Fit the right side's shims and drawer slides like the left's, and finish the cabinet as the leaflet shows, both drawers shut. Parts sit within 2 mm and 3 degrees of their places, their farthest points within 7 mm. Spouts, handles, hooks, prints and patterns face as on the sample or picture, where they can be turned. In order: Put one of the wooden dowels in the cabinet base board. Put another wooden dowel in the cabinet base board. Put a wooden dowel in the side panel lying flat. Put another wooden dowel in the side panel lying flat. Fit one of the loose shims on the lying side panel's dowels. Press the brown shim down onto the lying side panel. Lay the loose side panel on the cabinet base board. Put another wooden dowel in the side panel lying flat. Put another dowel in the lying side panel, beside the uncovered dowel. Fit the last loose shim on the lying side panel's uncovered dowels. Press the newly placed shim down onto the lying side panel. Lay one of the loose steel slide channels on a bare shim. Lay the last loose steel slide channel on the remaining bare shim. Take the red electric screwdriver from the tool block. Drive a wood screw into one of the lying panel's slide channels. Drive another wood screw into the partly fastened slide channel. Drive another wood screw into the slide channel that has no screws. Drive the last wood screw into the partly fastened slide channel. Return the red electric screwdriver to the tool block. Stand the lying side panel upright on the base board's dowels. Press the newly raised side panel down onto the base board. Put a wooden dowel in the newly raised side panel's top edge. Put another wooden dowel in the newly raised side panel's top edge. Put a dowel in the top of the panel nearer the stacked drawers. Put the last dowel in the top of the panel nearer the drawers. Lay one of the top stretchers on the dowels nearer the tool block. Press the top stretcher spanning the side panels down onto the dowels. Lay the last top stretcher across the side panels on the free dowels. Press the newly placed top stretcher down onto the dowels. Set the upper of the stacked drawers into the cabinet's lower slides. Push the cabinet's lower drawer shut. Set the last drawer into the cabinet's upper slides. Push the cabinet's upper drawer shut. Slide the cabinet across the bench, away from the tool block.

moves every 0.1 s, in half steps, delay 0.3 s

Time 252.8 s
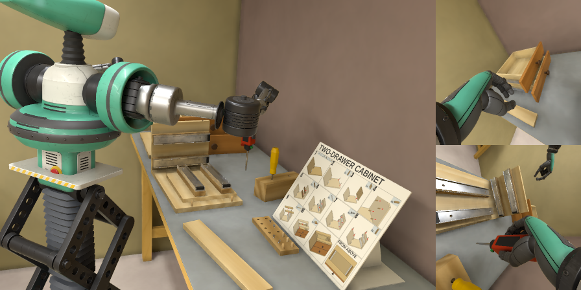C516 R525598626521591535414500552035t516520624i520571625m504570625r487570621l472565609e516556520 L429586704528595514455526414012t516467625i524439625m507440625r490460566l479461560e322558654

hold
R500498500
hold
B497496495
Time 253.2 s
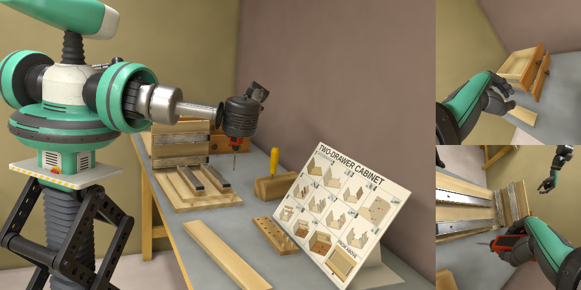C516 R521598626520591536412500548035t516520624i520571625m504570625r488570622l472565609e516557520 L429586704528595514455526414012t516467625i524439625m507440625r490460566l479461560e322558654

B491489486
B484480476
B478473468
B474468461
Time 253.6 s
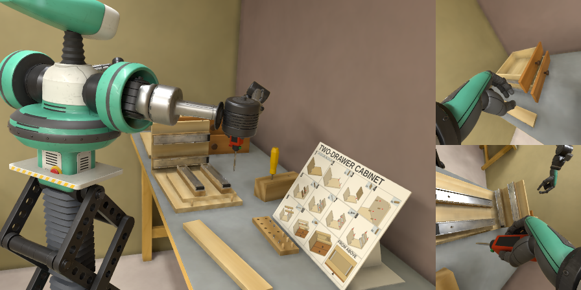C516 R523599623520591535413501549035t516520624i520571625m504570625r488570622l472565609e517557516 L432586702528595513454526415012t516467625i524439625m507440625r490460566l479461560e325558653

B471465457
Rt499544482r500493498 B470464455
B471465457
B474468460
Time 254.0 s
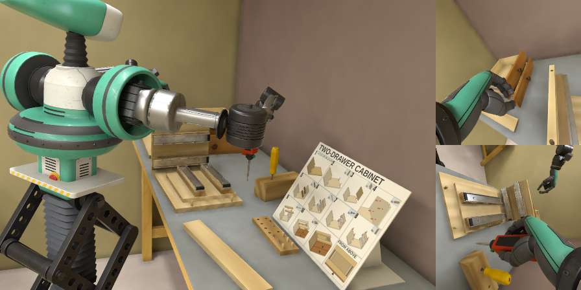C516 R536599593524591533419500558035t516520624i520571625m504570625r488570622l472565609e518557488 L454586681529595511445526421012t516467625i524439625m507440625r490460566l479461560e342558644

B478473466
B483479474
B489487483
hold
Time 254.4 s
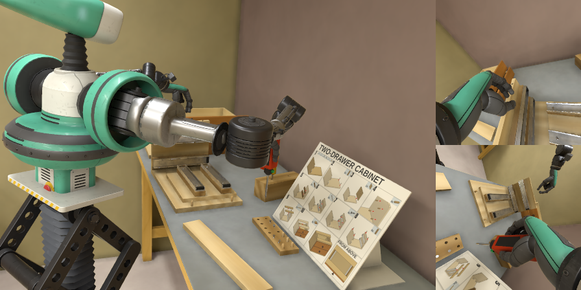C516 R547598556528591530426500568036t515520624i520570625m504570625r487570622l472566609e516557458 L477585654530595507436526428012t516467625i524439625m507440625r490460566l479461560e359558633

hold
hold
hold
hold
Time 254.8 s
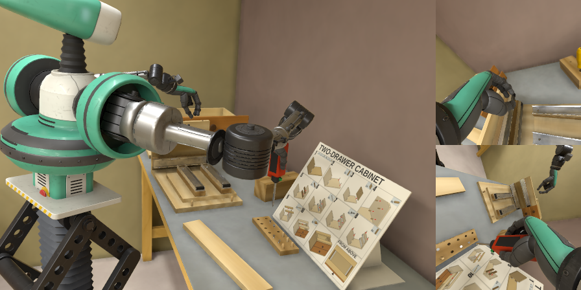C516 R548598551528591530428500569036t515520624i520570625m504570625r487570622l472566609e515557450 L479585650531595507434526429012t516467625i524439625m507440625r490460566l479461560e363558630

hold
hold
hold
hold
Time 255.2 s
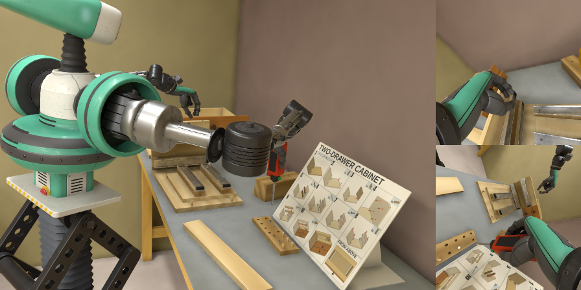C516 R548598551528591530428500569036t515520624i520570625m504570625r487570622l472566609e515557450 L480585650531595507434526429012t516467625i524439625m507440625r490460566l479461560e363558630

hold
R499500498 L502500496
R499512498 L520506480503504498500
R499524498 L540516463505510496500
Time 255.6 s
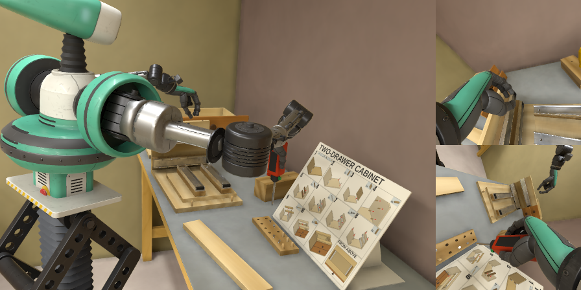C516 R548598552528591529428500569036t515520624i520570625m504570625r487570622l472566609e515557450 L479586651531595506434526429012t516467625i524439625m507440625r490460566l479461560e363558630

R499532498 L561524445507516492500
R500532497 L574530435507518490500
R499520498 L582532429509520488500e562524493
R499506498 L582532426509520488500e563524491
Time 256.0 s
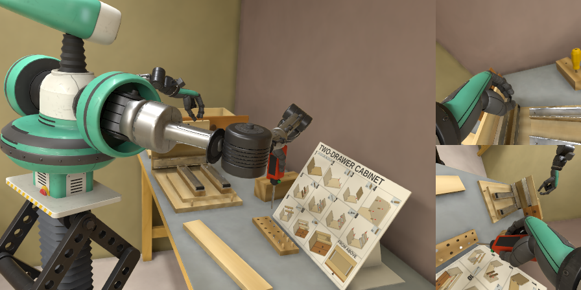C516 R548604551528591529428500569036t515520624i520570625m504570625r487570622l472566609e515558450 L489589642535593507430531436012t516467625i524439625m507440625r490460566l479461560e368561630

L581530427509520488500e565526487
L581532427507520490500e566532481
L582532429506520488500e566532475
L582532429508520487500e566532471
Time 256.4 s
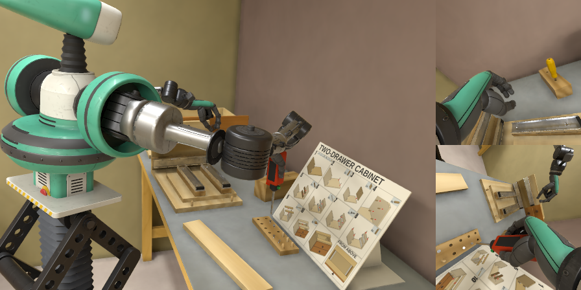C516 R548606551528591529428500569036t515520624i520570625m504570625r487570622l472566609e515558450 L504595629542591508425539447012t516467625i524439625m507440625r490460566l479461560e381566628

L581534427508520487500e565532467
L582532429505520486500e566534461
L580532430505520486500e565532457
L577530433505518486500e564530452
